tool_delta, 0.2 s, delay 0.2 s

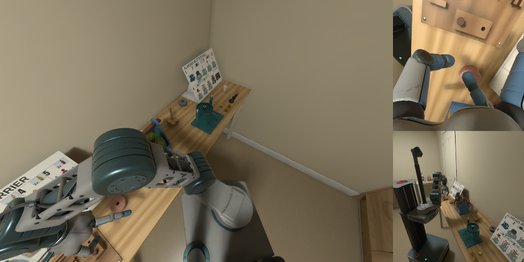R -371 607 -4, 1 100 0, -47 0 88, 26, tips 0 -22 157, 124 0 138, 0 23 157, -124 0 138. Base. Camera 732, 0 80 60, 100 0 0

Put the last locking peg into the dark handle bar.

R547456548500501504500t500500500i500500501m500500500r500500499 B500500500
